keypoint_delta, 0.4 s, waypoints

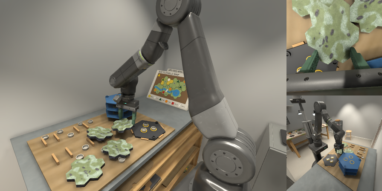R -70 366 648, -2 100 -3, -91 -1 42, 68. Base. Camera 458, 2 32 95, 100 -5 0

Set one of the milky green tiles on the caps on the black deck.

R583509550504500521502500489 B500500500
